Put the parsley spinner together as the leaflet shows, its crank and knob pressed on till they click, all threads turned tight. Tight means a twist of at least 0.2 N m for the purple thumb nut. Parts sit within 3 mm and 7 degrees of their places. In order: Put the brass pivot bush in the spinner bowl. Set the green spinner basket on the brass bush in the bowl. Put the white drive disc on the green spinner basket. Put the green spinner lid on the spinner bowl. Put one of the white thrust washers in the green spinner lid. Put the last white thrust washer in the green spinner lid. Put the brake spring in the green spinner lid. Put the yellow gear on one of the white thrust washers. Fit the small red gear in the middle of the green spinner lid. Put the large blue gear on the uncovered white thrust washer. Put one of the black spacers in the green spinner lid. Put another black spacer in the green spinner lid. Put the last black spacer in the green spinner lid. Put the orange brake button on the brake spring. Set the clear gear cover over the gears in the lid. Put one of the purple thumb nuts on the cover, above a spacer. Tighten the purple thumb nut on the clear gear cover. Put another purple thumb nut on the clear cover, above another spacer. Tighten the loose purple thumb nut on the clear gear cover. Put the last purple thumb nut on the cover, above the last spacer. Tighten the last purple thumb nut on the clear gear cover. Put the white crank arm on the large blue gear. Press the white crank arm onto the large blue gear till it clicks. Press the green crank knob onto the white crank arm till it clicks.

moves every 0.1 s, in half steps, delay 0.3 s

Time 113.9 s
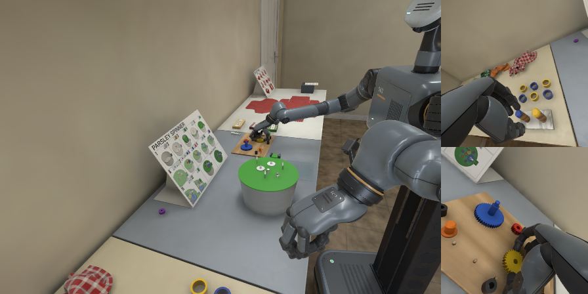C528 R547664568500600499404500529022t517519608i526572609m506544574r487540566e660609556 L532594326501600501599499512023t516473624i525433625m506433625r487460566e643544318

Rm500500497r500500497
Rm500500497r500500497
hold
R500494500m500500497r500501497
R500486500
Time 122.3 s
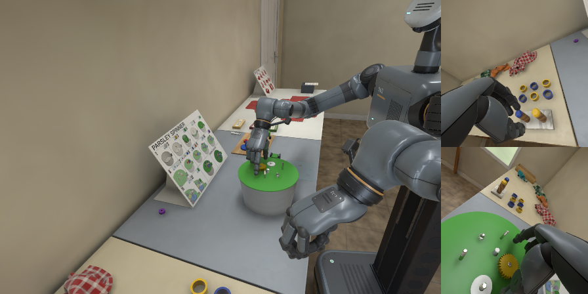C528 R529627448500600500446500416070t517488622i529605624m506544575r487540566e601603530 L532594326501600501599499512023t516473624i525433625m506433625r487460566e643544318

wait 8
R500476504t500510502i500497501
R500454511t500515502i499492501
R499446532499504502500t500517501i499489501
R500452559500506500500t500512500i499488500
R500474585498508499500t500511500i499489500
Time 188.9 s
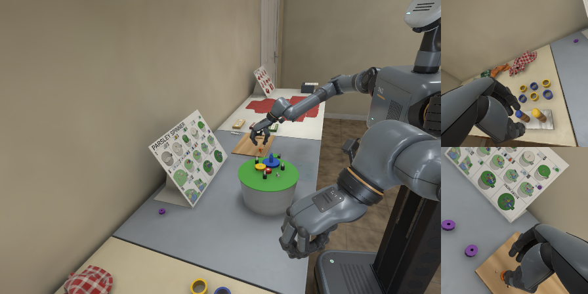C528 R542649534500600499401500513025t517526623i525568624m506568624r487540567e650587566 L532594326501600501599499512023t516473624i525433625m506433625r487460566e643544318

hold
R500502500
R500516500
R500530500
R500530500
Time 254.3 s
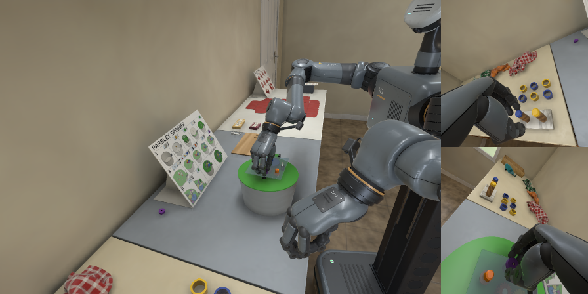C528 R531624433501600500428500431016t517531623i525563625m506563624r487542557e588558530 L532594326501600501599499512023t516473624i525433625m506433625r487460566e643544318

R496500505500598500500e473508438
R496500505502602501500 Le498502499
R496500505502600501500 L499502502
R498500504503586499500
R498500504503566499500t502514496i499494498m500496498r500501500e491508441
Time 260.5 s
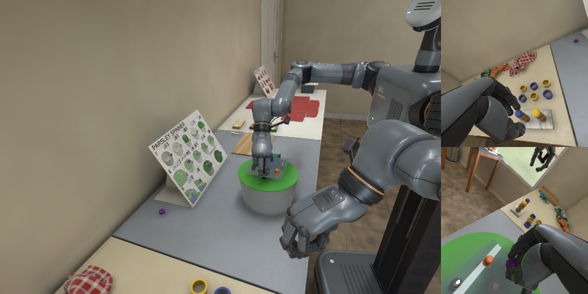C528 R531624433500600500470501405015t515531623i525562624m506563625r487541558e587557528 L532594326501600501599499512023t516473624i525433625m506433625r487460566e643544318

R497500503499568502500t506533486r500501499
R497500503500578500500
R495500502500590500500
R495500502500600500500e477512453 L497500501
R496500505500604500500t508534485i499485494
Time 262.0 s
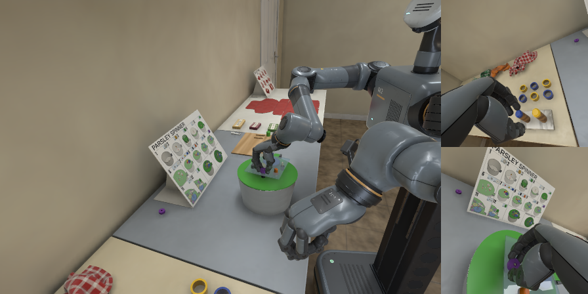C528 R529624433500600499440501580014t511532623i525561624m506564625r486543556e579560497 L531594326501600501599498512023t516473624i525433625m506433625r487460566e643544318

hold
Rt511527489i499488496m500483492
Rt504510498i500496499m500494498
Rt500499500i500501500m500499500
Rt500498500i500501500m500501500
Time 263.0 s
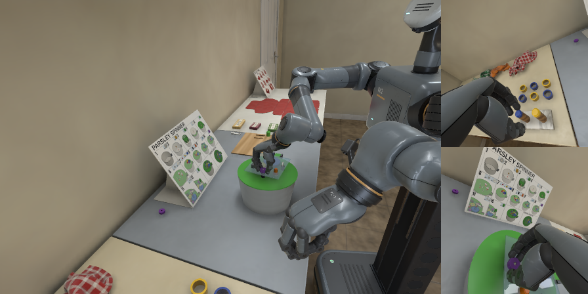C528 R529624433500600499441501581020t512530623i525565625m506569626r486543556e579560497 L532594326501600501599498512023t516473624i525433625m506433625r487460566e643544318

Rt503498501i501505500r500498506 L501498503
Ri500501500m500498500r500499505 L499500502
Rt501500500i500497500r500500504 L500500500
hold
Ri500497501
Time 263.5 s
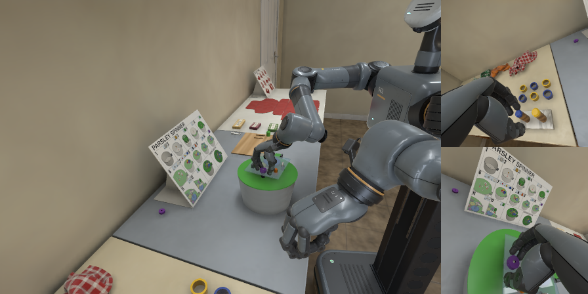C528 R530624433500600499441501581033t515523623i526573624m506573624r487540563e579560497 L532594326501600501599499512023t516473624i525433625m506433625r487460566e643544318

hold
R500496500m500499500 L500500500
R500484500e501476498
R500472500e502454495
R501466498e503462497
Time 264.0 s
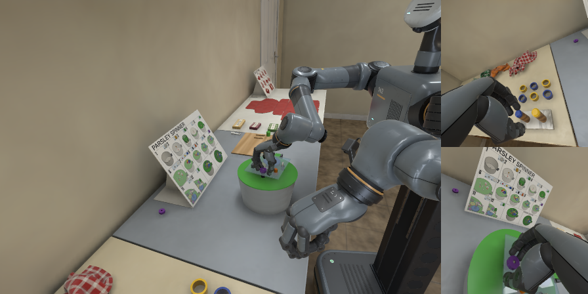C528 R530624433500600499441501581031t516523623i526571625m506571624r487540566e579560497 L532594326501600501599499512023t516473624i525433625m506433625r487460566e643544318

R501466498
R500480500
hold
hold
hold
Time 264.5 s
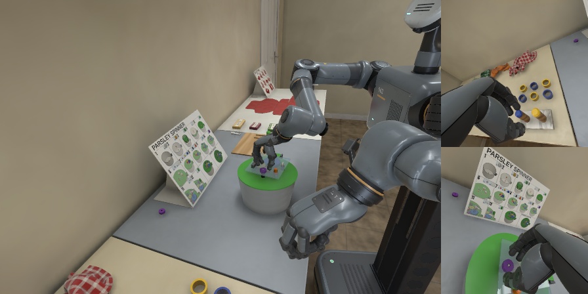C528 R530617433500600499441501581030t516523623i526570625m506570624r487540566e580553496 L532594326501600501599499512023t516473624i525433625m506433625r487460566e643544318

R499500508t500497500i500503499m500503500
R494500513
R495500511i500503500
hold
hold
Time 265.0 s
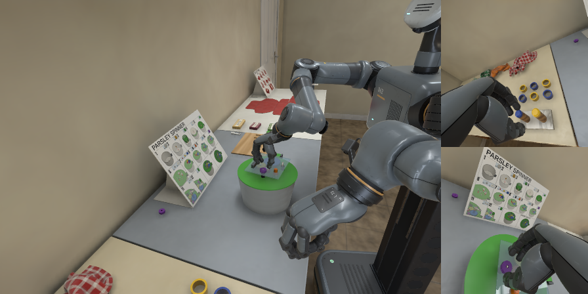C528 R530616434500600499441501580031t516523623i526570625m506571624r487540566e580553497 L532594326501600501599499512023t516473624i525433625m506433625r487460566e643544318

hold
R500512500t501503500i500498500m500499500
R500526500t501511498i500495499m500495499r500500499
R500528500t501503500i500498500m500499500r500500501
R499522502t501510498i500495499m500495499r500500498
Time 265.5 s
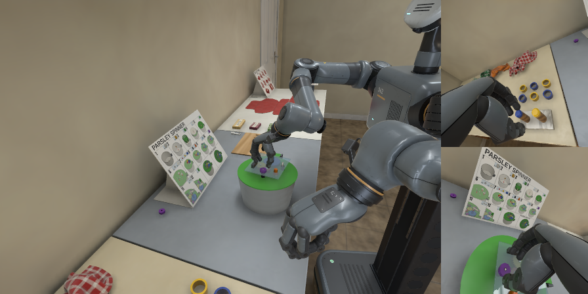C528 R529617435500600499441501581036t516521623i526573625m506573624r487540566e580553498 L532594326501600501599499512023t516473624i525433625m506433625r487460566e643544318

R499518502t500496501i500501500m500501500r500500501
R502514501m500501501
R502510501t499493502m500502501r500500501
R500506500t499496501
Rt500499500
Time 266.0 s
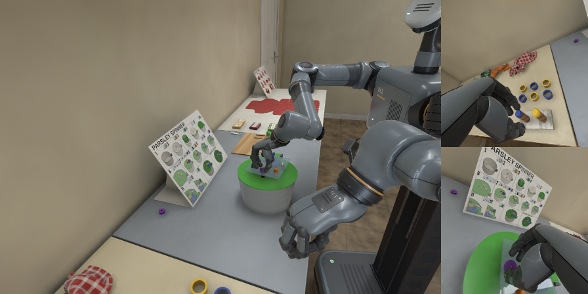C528 R529623435500600499441501581025t517528623i526569624m506569624r487540566e579556497 L532594326501600501599499512023t516473624i525433625m506433625r487460566e643544318

hold
R500498500501498498500
R502498501503486499500
R502500501500474500500
R502500501500468500500e502486525
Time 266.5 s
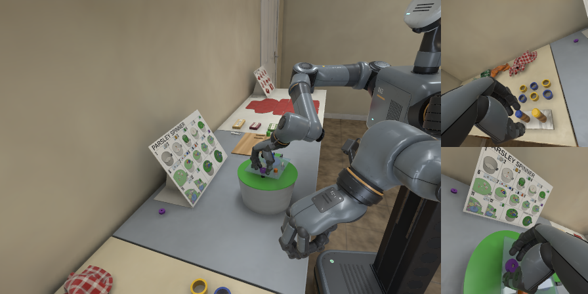C528 R529624435500600499441501581031t517523624i526571624m506571625r487540567e579557497 L532594326501600501599499512023t516473624i525433625m506433625r487460566e643544318

R500500500500470500500
R500498500500482500500
R500500500
hold
Rt500503500i500499500m500497500
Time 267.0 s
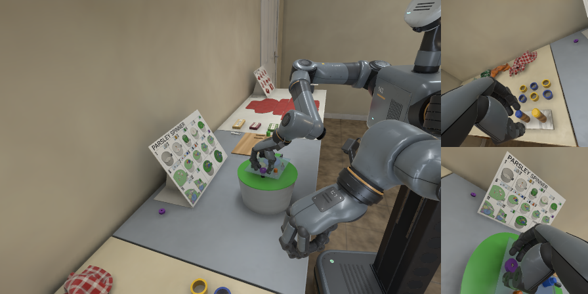C528 R530624435501600500424501565031t517523624i526571624m506570624r487540567e580554502 L532594326501600501599499512023t516473624i525433625m506433625r487460566e643544318

Rt500508500i499493500m500492500
Rt500512500i499489500m500489500
Ri499489500m500495500
Rt500501500i500501500
Rt502517494i500494497m500492496r500500499
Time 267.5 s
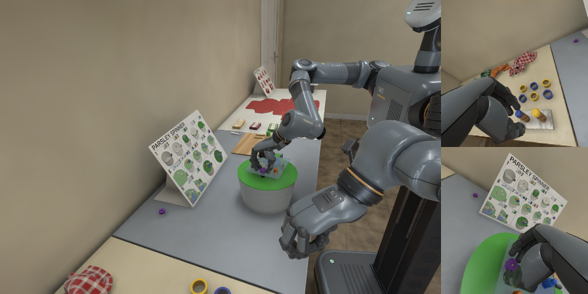C528 R529624435501600500423501564022t517527624i525567624m506565625r487540567e580554502 L532594326501600501599499512023t516473624i525433625m506433625r487460566e643544318

Rt504533486i499485494m500484492r500500497
Rt506543477i498479491m500479488
R499500502500502500500i498478491m500478488r500500497
R499500502500516500500t506542477i498477491m500477488r500500497
R502498501500532500500r500500497
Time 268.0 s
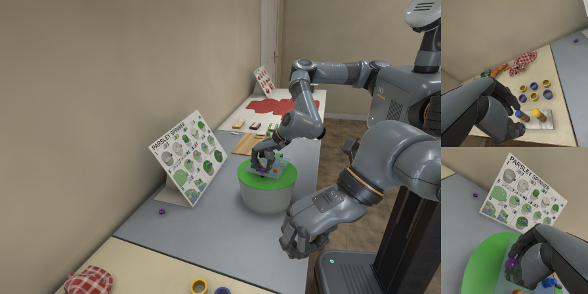C528 R529624435501600500423501564016t517531623i525564624m506562625r487540566e580554502 L532594326501600501599499512023t516473624i525433625m506433625r487460566e643544318

R502500501500546500500r500500497
R501500503500554500500t509540478i498479491r500500497e499512458
R503500503500550500500t511538481i498481493m500478489e501494457 L501498503
R505500504500538500500t513536483i499483494m500479490r500501498e502488466
R504498502500522500500t514535484m500480491r500501498 L501498503
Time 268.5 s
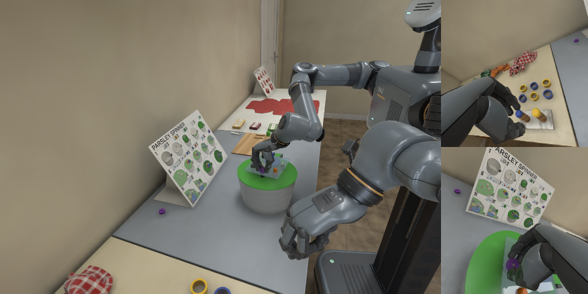C528 R529624435501600500443501582014t511532623i525562624m506563625r487540560e579556497 L532594326501600501599499512023t516473624i525433625m506433625r487460566e643544318

Rt514534485i499484494m500481491
R502500501500502500500t514533486r500501499
Rt514532486i499484494m500482491
Rt510524491i499488496m500488494 L501500498
Rt501508498i499494499m500499499 L501500498
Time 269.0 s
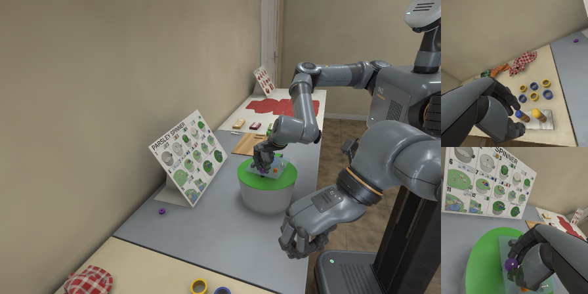C528 R529624435500600500463500593014t511531623i525563624m506562625r487541557e579555490 L532594326501600501599499512023t516473624i525433625m506433625r487460566e643544318

Rt497499500i500499500m500504501r500499500
Rt497498500m500504501
Rt499498500i500500499m500504501
Rt500498499i500501499m500504500
Rt501494500i500505500m500506500r500500502
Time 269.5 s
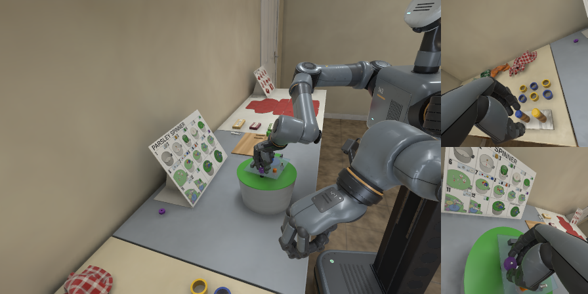C528 R529624435500600500463500593017t512530623i525566625m506561624r487542557e579555490 L532594326501600501599499512023t516473624i525433625m506433625r487460566e643544318

Rt503493500i501507500m500506500r500499505
Rt504496501m500504500r500500506
Ri500501500r500499506
Ri500498500r500500505
Rt501500500
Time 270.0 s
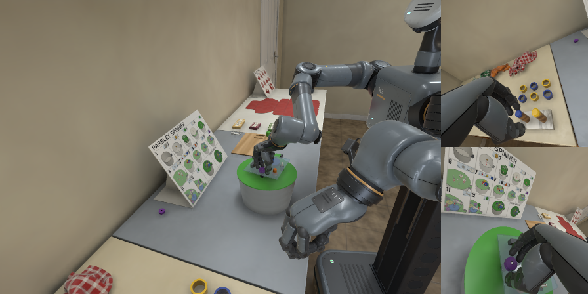C528 R529624435500600500463500593030t514523623i526571625m506569625r487540560e579555490 L532594326501600501599499512023t516473624i525433625m506433625r487460566e643544318

hold
Rt501500500r500500501
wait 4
R499500502
hold
hold
hold
Re499508502
R500498500e498536510
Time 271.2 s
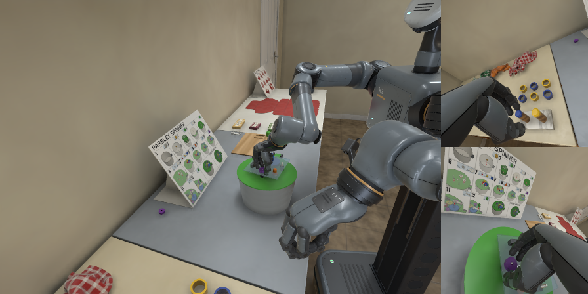C528 R529624435500600500463500593031t517523624i526570625m506570625r487540567e579555490 L532594326501600501599499512023t516473624i525433625m506433625r487460566e643544318

Re498560510 Le500500500
R499502502e500566509
R499502502e503562503
Re504542502
hold
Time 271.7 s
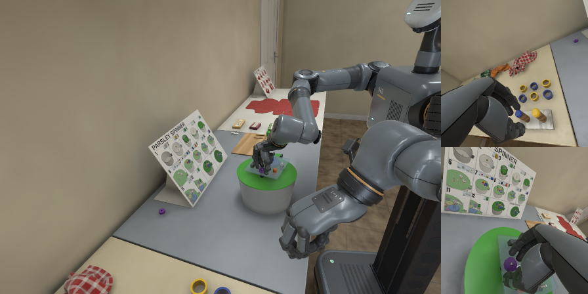C528 R529623435500600500463501593031t517523624i526570625m506570625r487540567e579562492 L532594326501600501599499512023t516473624i525433625m506433625r487460566e643544318

hold
R501478503
R501456512500498500500t500497500i500503500m500503500
R505452539500488500500e495440550
R508462567500478500500m500503500e503424582
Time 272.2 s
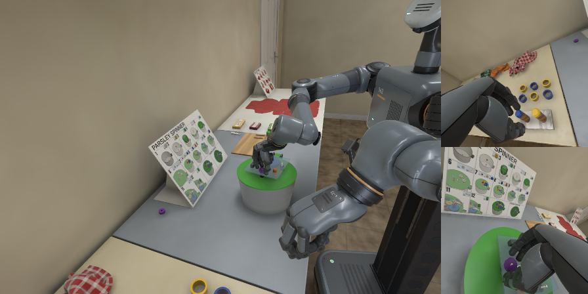C528 R529623435500600500463500593031t517523624i526570625m506570625r487540567e580571492 L532594326501600501599499512023t516473624i525433625m506433625r487460566e643544318

R511472590500472500500e516420603
R513480604500468500500e529442618
R514496609499468497500e540476622
R512516608501468498500e548494615
R509540598501468498500e554502602
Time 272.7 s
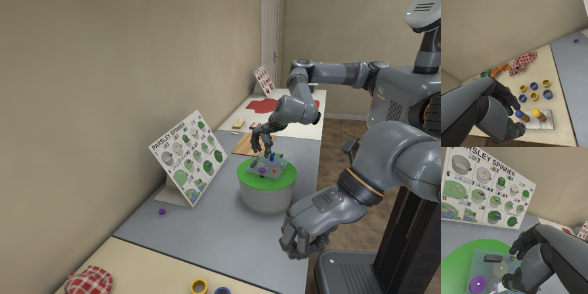C528 R531613451499600500448500585037t517520624i526573625m506574625r487540567e581555509 L532594326501600501599499512023t516473624i525433625m506433625r487460566e643544318

R509554589500470500500
R508564586500472500500
R509570585500474500500
R510572581500474500500
R510572583500474500500e559514554
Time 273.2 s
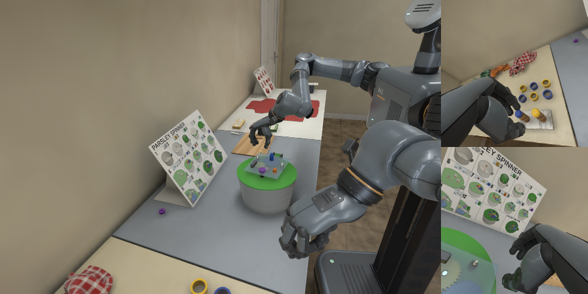C528 R534622478501600499425501566037t517520624i526573625m506574625r487540567e594553538 L532594326501600501599499512023t516473624i525433625m506433625r487460566e643544318

R508570582500474500500
R509570580499476502500
R508566576499478502500
R508558567500480500500
R505544553500484500500
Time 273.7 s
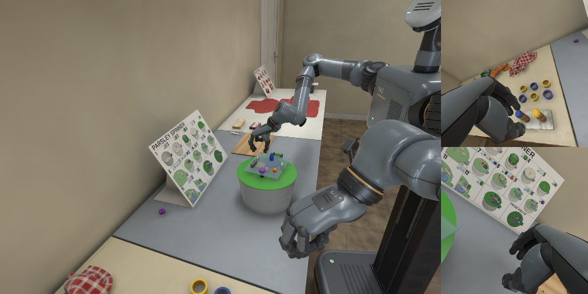C528 R537641500501600500410501545037t517520624i526573625m506574625r487540567e610558555 L532594326501600501599499512023t516473624i525433625m506433625r487460566e643544318

R503532538500488500500
R502516521
hold
R500500500
hold
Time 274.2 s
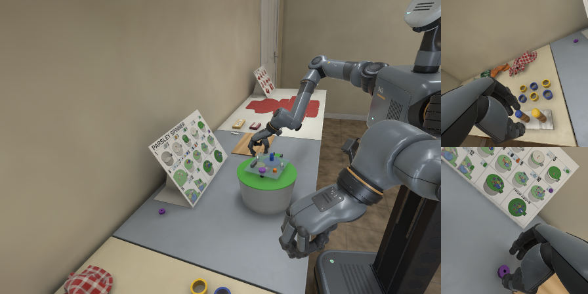C528 R539654515502600500405502530037t517520624i526573625m506574625r487540567e620561562 L532594326501600501599499512023t516473624i525433625m506433625r487460566e643544318

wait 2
R500516500497500501500
R501532498e492512499
R500532500
R498524499
R500520500
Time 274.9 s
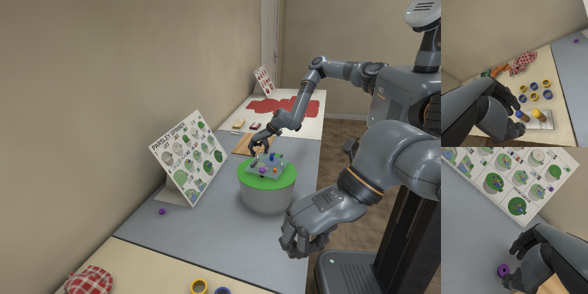C528 R539655515501600499405501530037t517520624i526573625m506574625r487540567e621563562 L532594326501600501599499512023t516473624i525433625m506433625r487460566e643544318

R502516501
R500510500
R500504500
hold
Rt500504500i500497500m500497500
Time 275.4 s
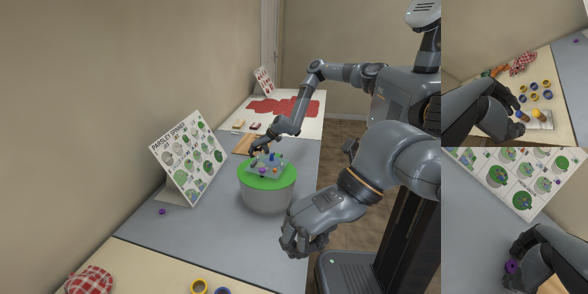C528 R539662515501600498405501530037t517520624i526573625m506574625r487540567e619566561 L532594326501600501599499512023t516473624i525433625m506433625r487460566e643544318

Rt500506500i500495500m500495500
Rm500495500
Rt500505500i500495500m500495500
Rt500504500i500495500m500495500
Rt500504500i500495500m500495500
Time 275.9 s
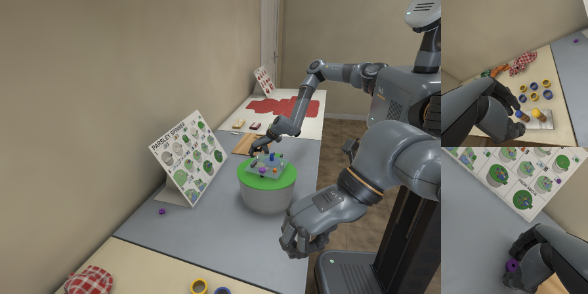C528 R539663515501600498405501530029t517524624i526570625m506570625r487540567e619566561 L532594326501600501599499512023t516473624i525433625m506433625r487460566e643544318

Rt500504500i500495500m500495500
Rt500500499i500495500m500497500
Rt501505499i500498499m500498499
Rt501513496i500496498m500495497r500500498
Rt502520494i499493497m500493496r500500497
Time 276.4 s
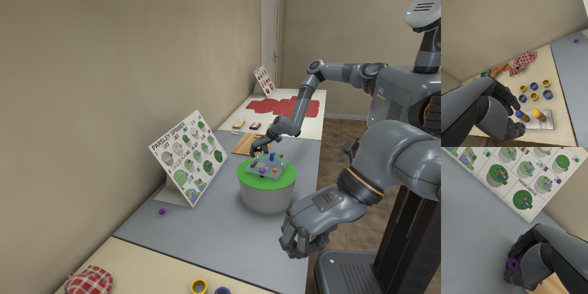C528 R539663515501600498405501530019t517528624i525564625m506564625r487540567e619566561 L532594326501600501599499512023t516473624i525433625m506433625r487460566e643544318

Rt502520494i499491498m500492497r500500497
Rr500500497
Ri499491497m500491497r500500497
Rr500500497
Rt502517495m500491496r500500497
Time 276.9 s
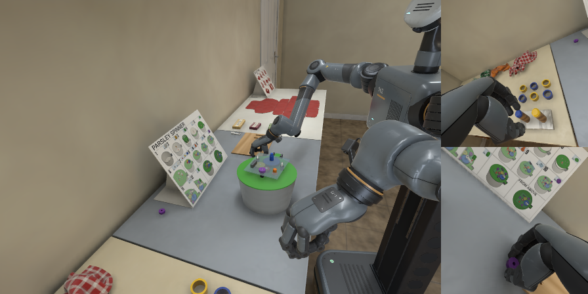C528 R539663515501600498405501530016t517530623i525563624m506563624r487540564e619566561 L532594326501600501599499512023t516473624i525433625m506433625r487460566e643544318

hold
R500496500r500501497
R501478498500498500500
R501458492500496500500
R504444471500490500500r500501499
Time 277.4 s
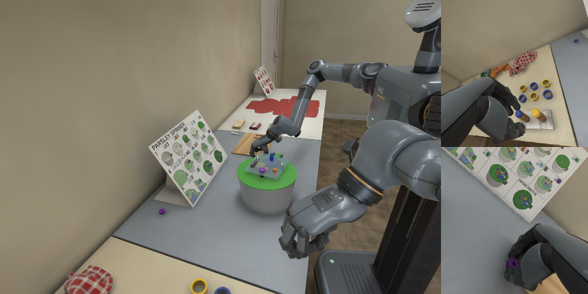C528 R539663515501600498405501530016t517530623i525563624m506563624r487540560e619566561 L532594326501600501599499512023t516473624i525433625m506433625r487460566e643544318

R509436449500482500500
R510430432500476500500e495460496
R512428427500472500500e492460492
R511426424501472498500
R513426425501472498500
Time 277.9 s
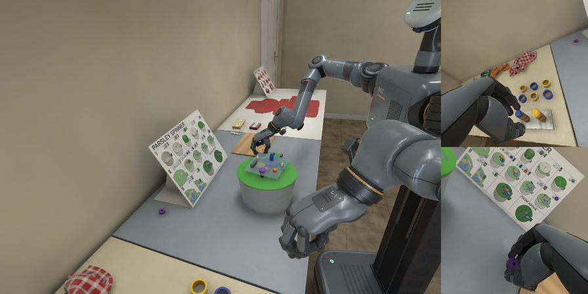C528 R540650507501600498402501520016t517530623i525563624m506563624r487542557e621561562 L532594326501600501599499512023t516473624i525433625m506433625r487460566e643544318

R513428425500472500500
R512428427500472500500
R511426424498472499500
R511428424498472499500e481460479
R511430424500472500500
